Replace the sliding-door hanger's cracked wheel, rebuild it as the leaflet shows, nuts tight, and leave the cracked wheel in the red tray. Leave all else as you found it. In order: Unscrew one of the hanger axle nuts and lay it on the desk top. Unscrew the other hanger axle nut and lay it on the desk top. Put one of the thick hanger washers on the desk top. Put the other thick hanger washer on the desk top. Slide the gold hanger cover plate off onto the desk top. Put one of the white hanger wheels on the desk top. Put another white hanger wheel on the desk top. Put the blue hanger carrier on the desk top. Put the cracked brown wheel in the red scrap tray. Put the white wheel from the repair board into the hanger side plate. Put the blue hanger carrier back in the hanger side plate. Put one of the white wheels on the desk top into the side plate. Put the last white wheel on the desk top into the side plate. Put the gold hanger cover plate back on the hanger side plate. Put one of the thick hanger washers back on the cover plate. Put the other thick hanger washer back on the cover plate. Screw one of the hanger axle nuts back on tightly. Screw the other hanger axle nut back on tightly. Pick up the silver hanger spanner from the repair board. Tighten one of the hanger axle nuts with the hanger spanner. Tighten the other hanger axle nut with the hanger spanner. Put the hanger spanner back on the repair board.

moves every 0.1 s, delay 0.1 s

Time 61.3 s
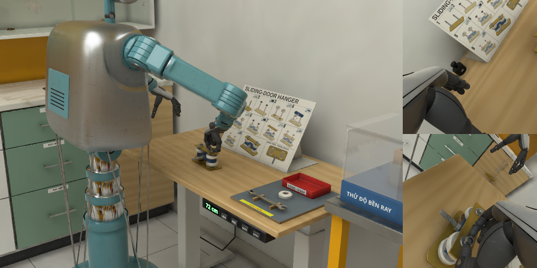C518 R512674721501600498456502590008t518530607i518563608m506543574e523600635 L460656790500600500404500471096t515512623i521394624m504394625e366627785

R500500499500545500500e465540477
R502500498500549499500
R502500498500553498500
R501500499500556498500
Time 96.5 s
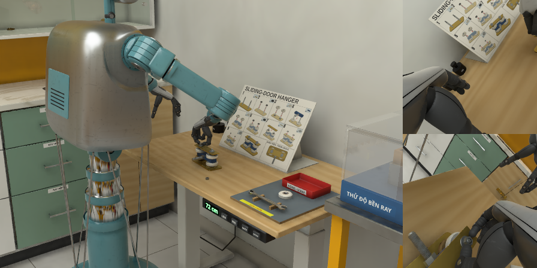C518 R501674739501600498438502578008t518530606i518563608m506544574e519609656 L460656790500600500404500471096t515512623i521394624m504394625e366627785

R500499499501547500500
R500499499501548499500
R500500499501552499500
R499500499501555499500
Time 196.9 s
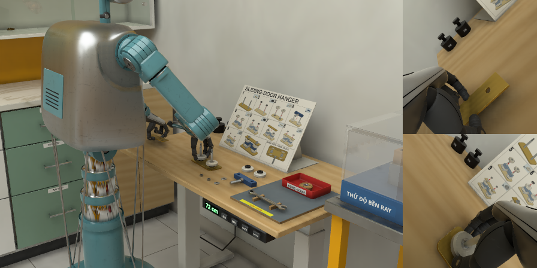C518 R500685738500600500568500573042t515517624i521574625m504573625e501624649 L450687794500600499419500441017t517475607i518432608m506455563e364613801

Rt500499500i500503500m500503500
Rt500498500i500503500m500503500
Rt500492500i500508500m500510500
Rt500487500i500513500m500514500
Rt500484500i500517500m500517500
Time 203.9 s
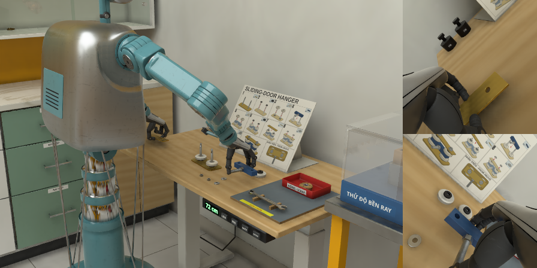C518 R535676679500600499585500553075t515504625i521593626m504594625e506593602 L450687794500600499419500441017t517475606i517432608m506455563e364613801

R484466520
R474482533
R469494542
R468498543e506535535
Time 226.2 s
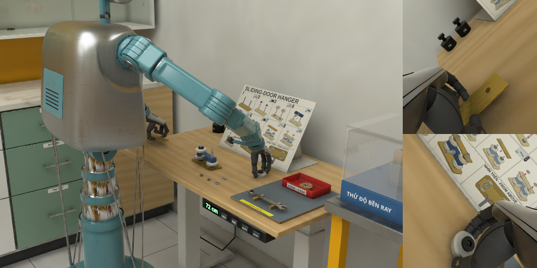C518 R557688698500600500561500579044t515517624i521577625m504576625e514603624 L450687794500600499419500441017t517476607i517432608m506455563e364613802

Rt500506500i500497500m500499500
Rt501512498i500493499m500497499 Lt499494497
Rt501516497i500490498m500495499
hold
R500495500t501515497i499489498m500493498
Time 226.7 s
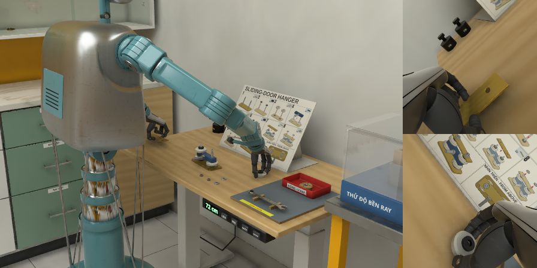C518 R557688698500600500561500579041t515520624i521576625m504576625e514603624 L450687794500600499419500441017t517475606i517432608m506455563e364613802

R500484500m500493499
R501475500
R500472500
R500479501
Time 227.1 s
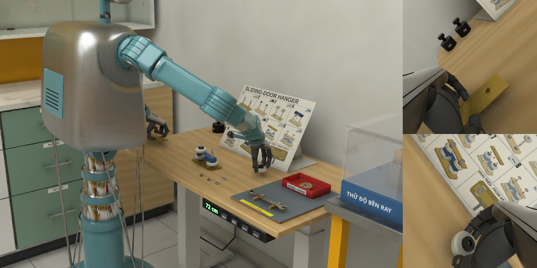C518 R557681698500600500561500579041t516519624i521575625m504575625e514600622 L450687794500600499419500441017t517475606i517432608m506455563e364613802

R500490500
hold
hold
hold
R500479500
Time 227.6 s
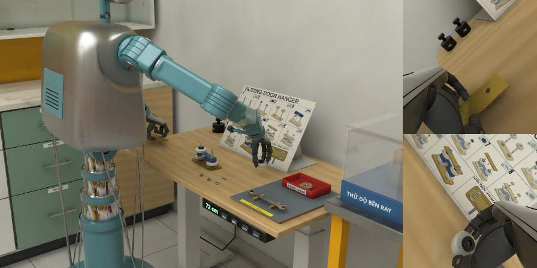C518 R557677698500600500561500579041t516519624i521575625m504575625e515598620 L450687794500600499419500441017t517475606i517432608m506455563e364613802

R498460502
R486461508500501500500
R471474514
R461487518500502500500
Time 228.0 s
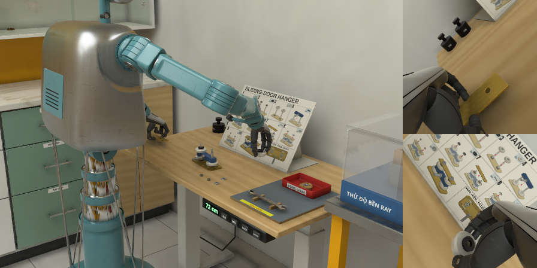C518 R555665700500600500562500579041t516519624i521575625m504575625e515593616 L450687794500600499419500441017t517475606i517432608m506455563e364613802

R457495521500503500500
R455500523e499512511
R455500523500502500500t500515497e500514514
R455500522500502500500
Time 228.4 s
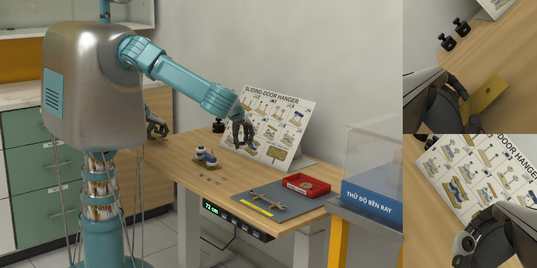C518 R537661708500600500564500577041t516519624i521575625m504575625e514596618 L450687794500600499419500441017t517475606i517432608m506455563e364613801

R455501521500502501500
R456500522500502501500
R458500520500502500500
R473500513
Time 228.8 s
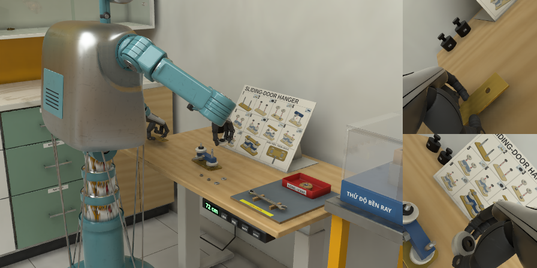C518 R518661717500600500567500574041t515519624i521575625m504575625e513605626 L450687794500600499419500441017t517475606i517432608m506455563e364613802

hold
hold
hold
R500509500500501500500
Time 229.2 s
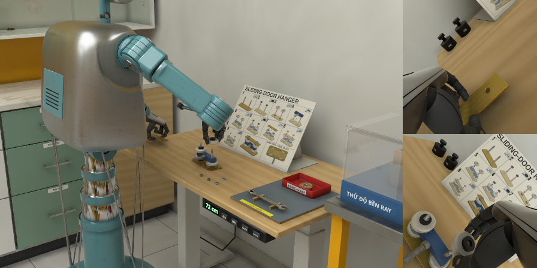C518 R511661720500600500567500574041t515519624i521575625m504575625e512609630 L450687794500600499419500441017t517475606i517432608m506455563e364613802

R499518500
R499516500
R500510500
R500506500
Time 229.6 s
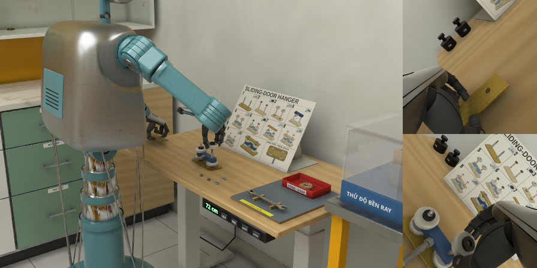C518 R511667720500600500568500573041t515519624i521575625m504575625e510611631 L450687794500600499419500441017t517475606i517432608m506455563e364613802

R500504500
hold
hold
hold
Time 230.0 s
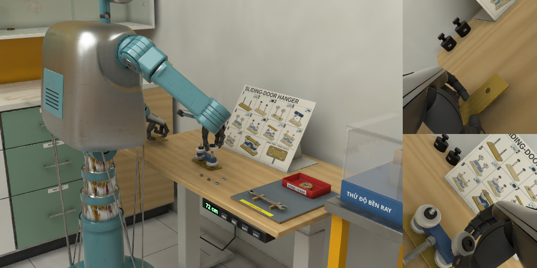C518 R511668720500600500568500573041t515519624i521575625m504575625e510612631 L450687794500600499419500441017t517475606i517432608m506455563e364613802

R500504500e501498501
R500508500
R500508500
R500506499
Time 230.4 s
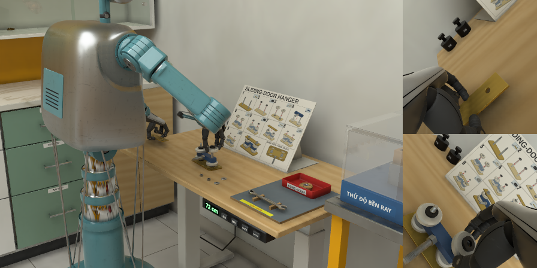C518 R511671720500600500568500573041t515519624i521575625m504575625e510611631 L450687794500600499419500441017t517475606i517432608m506455563e364613801

R500504498
R501502498
R500501501
R499501503t499515497m501494498
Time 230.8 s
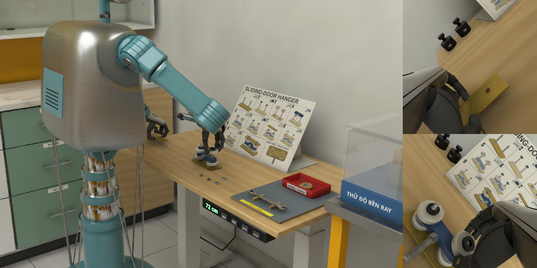C518 R511672720500600500568500573041t515519624i521575625m504575625e509612630 L450687794500600499419500441017t517475606i517432608m506455563e364613801

R499501501
R499501497
R500501498
R502501501
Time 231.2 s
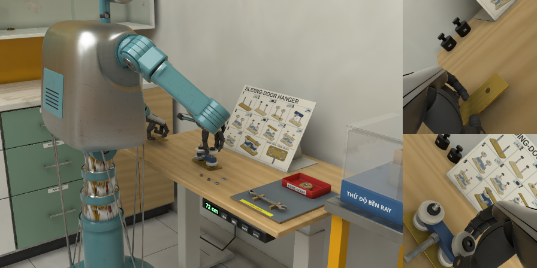C518 R511672720500600500568500573041t514519624i521575625m504575625e509612631 L450687794500600499419500441017t517475606i517432608m506455563e364613801

R500500502
R498499500
R499500500
R501501500t502516497
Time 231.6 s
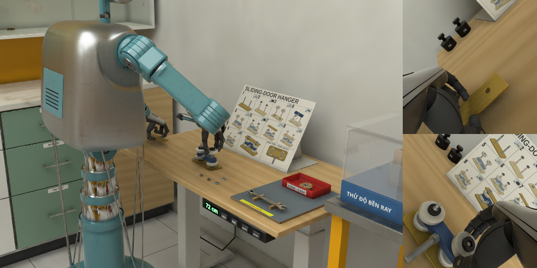C518 R511672720500600500568500573041t513519624i521575625m504575625e509612631 L450687794500600499419500441017t517475606i517432608m506455563e364613801

R501501500
hold
hold
R500506500
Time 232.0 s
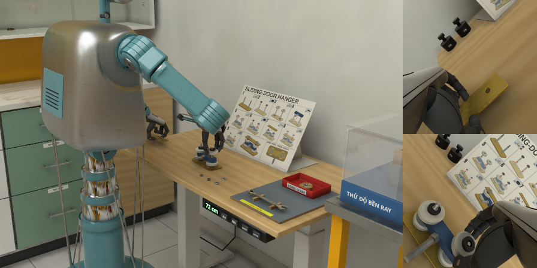C518 R511672720500600500568500573041t514519624i521575625m504575625e509612631 L450687794500600499419500441017t517475606i517432608m506455563e364613801

R500512500
R500512500
R500507500
R500503500
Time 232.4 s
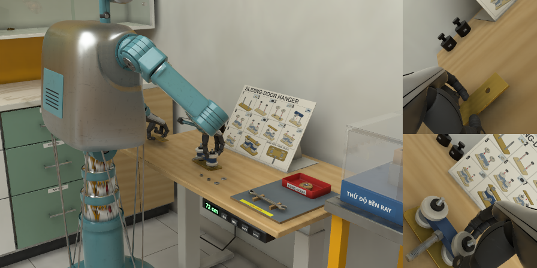C518 R511677720500600500568500573041t514519624i521575625m504575625e508614631 L450687794500600499419500441017t517475606i517432608m506455563e364613801

hold
hold
Rt502512498i500493499m500495499
Rt501504500i500498500m500498500
Rt500499500i500501500m500501500
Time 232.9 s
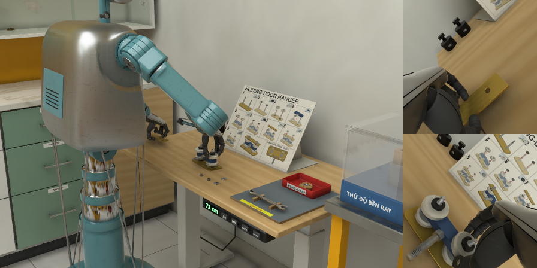C518 R511677720500600500568500573041t514519624i521575625m504575625e508614631 L450687794500600499419500441017t517475606i517432608m506455563e364613801

Rt499499500i500501500
Rt499498500i500502500m500502500
Rt500498500i500502500m500503500
Rt500494500i500506500m500506500
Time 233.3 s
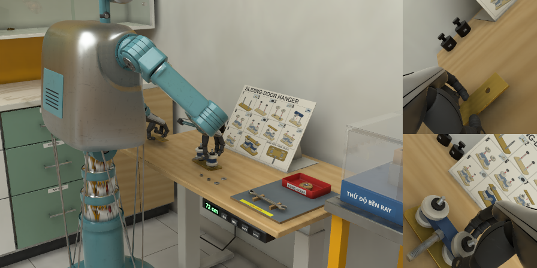C518 R511677720500600500568500573045t514517624i521577625m504576625e508614631 L450687794500600499419500441017t517475606i517432608m506455563e364613801

Rt500491500i500509500m500510500
hold
Rt501495500
hold
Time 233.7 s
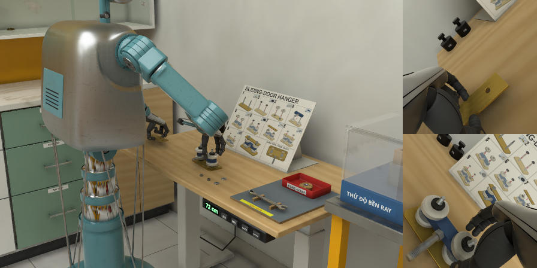C518 R511677720500600500568500573061t514509624i521585625m504585625e508614631 L450687794500600499419500441017t517475606i517432608m506455563e364613801

Ri500501500
R500498500
R500486500
R501472499
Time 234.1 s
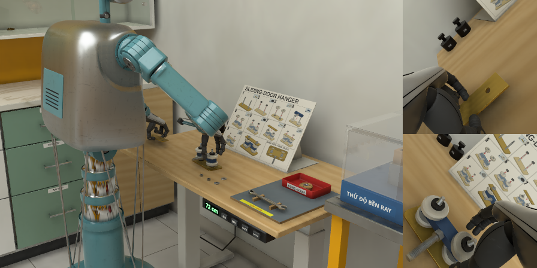C518 R511676720500600500568500573065t515507624i521586625m504587625e508614631 L450687794500600499419500441017t517475606i517432608m506455563e364613801

R507468493
R515472486e512477484
R525482476500499501500
R531490470500498501500
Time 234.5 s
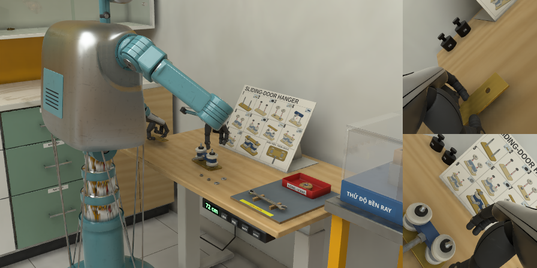C518 R515664716500600500568500573065t515507624i521586625m504587625e511608627 L450687794500600499419500441017t517475606i517432608m506455563e364613801

R534494467500498500500
R535495467500498500500
R535495467500498500500
R535495467500498500500 Lt501495498
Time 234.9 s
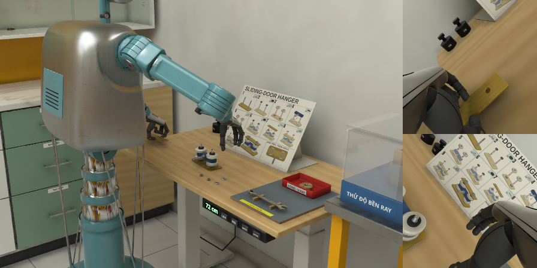C518 R530661702500600500566500576065t515507624i521586625m504587625e512596614 L450687794500600499419500441017t517475606i517432608m506455563e364613801

R535495467
R535495467500499500500
R534495467500498500500
R534495466500498500500
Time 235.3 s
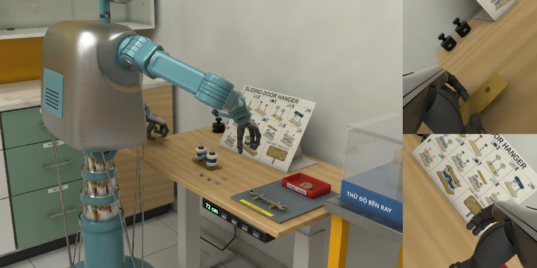C518 R545659689500600500564500577065t515507624i521586625m504587625e511586605 L450687794500600499419500441017t518476607i517432608m506455563e364613801

R535495467500498500500
R533495469
R520497481
R507499493
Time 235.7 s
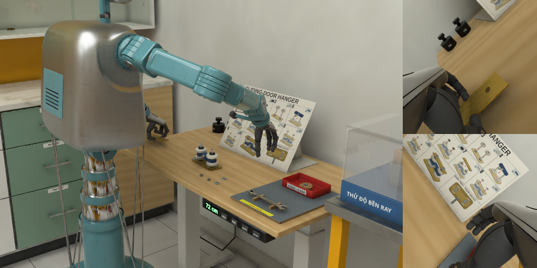C518 R559657675500600500562500578065t515507624i521586625m504587625e509580601 L450687794500600499419500441017t518476607i517432608m506455563e364613801

hold
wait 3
R499500500
hold
R499501500
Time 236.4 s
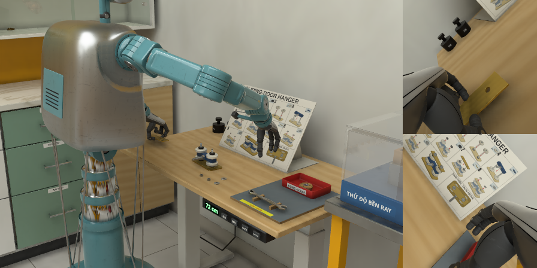C518 R560657675500600500562500578065t515507624i521586625m504587625e509579600 L450687794500600499419500441017t518476607i517432608m506455563e364613801

hold
hold
hold
L500479500
L500458499
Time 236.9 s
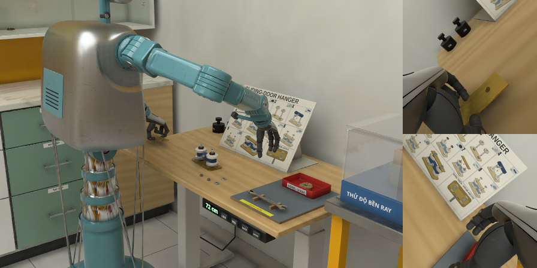C518 R559657675500600500562500578065t515507624i521586625m504587625e509580600 L450687794500600499419500441017t518476607i517432608m506455563e364613801

L503450496
L508456491
L518471480
L527487468500501500500e534518493
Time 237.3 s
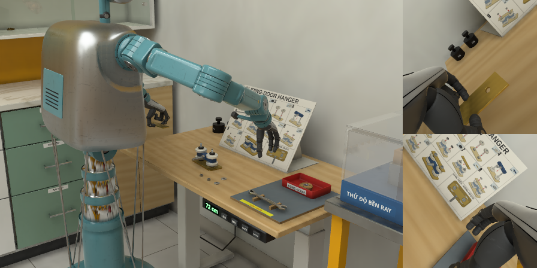C518 R559657675500600500562500578065t515507624i521586625m504587625e509580600 L451669793501600499420500441017t518476607i517432608m506455563e363608805

L532496462500502500500e541523488
L533499462e542523483
L532500462500501500500e542522479
L532499462500502500500t499494498e542518477
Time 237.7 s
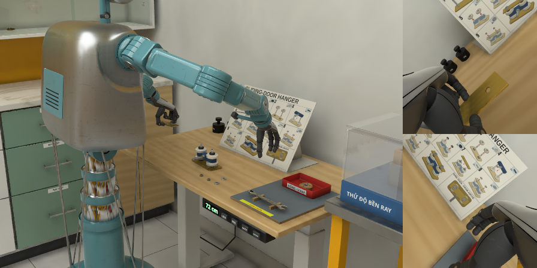C518 R559657675500600500562500578065t515507624i521586625m504587625e509580600 L464666778500600499419500442017t518476607i517432608m506455563e379617801

L532500461e541515476
L533499462e541512474
L532499462501501500500e540509472
L532499462e538506471
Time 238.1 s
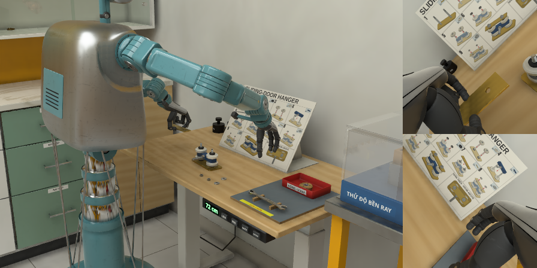C518 R559657675500600500562500578065t515507624i521586625m504587625e509580600 L478666762500600499418500443017t517476607i517432608m506455563e397623790

L532500462500502500500e536504470
L532500462e535501469
L532499462e534498467
L531500462500501499500e532496466
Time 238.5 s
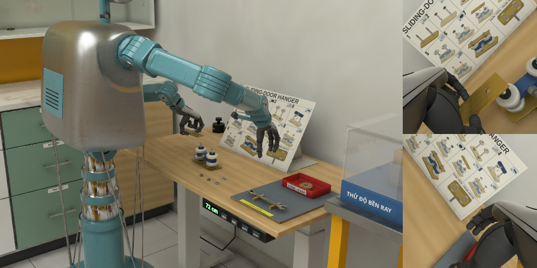C518 R559657675500600500562500578065t515507624i521586625m504587625e509580600 L492666746499600500416499445017t517476607i517432608m506455563e413625777

L529506464500502499500e530491470
L526511469e529485478
L516508482e519488489
R500500500
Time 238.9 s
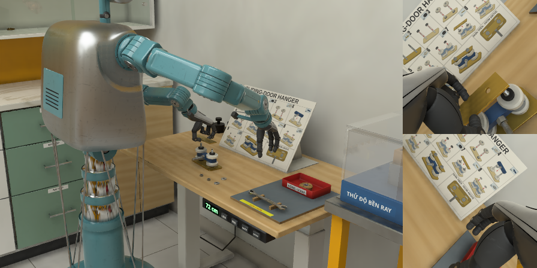C518 R559657675500600500562500578065t515507624i521586625m504587625e509579600 L504668731500600500415500447017t517476607i517432608m506455563e427621765

L500500500
hold
L499501500
L499506500503499500500e504497499
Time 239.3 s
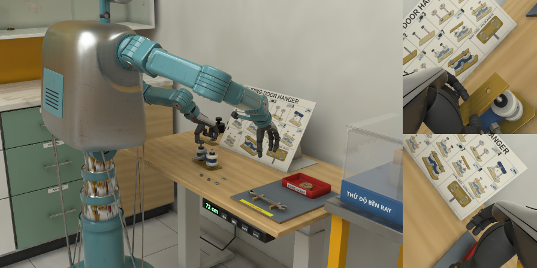C518 R559657675500600500562500578065t515507624i521586625m504587625e509580600 L506669729500600500415500447017t517476607i517432608m506455563e429620764

L499511499506498500500e508494496
L500508499e507495496
hold
hold
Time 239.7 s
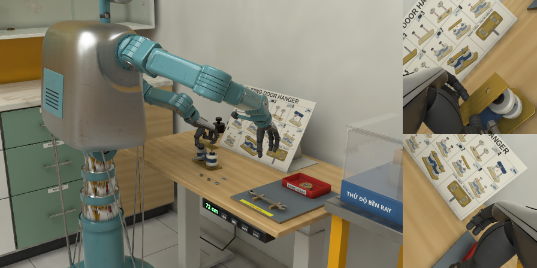C518 R559657675500600500562500578065t515507624i521586625m504587625e509580600 L506672729500600506416503445017t517476607i517432608m506455563e431618763

hold
L500502500
L500504500
L500504500
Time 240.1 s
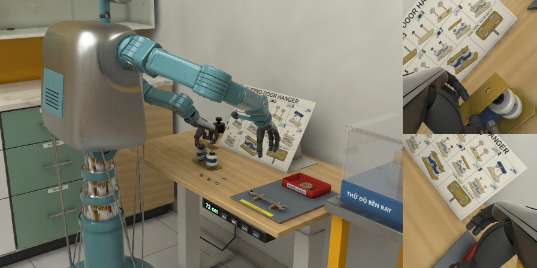C518 R559657675500600500562500578065t515507624i521586625m504587625e509579600 L506673729500600505416503445017t517476607i517432608m506455563e431618763

L500503499
L500502499
hold
hold
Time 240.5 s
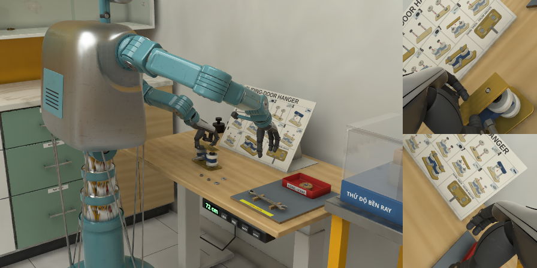C518 R559657675500600500562500578065t515507624i521586625m504587625e509580600 L506674729500600505416503445017t517476607i517432608m506455563e430619762

L500504500
L500507500
L500507500
L500505500
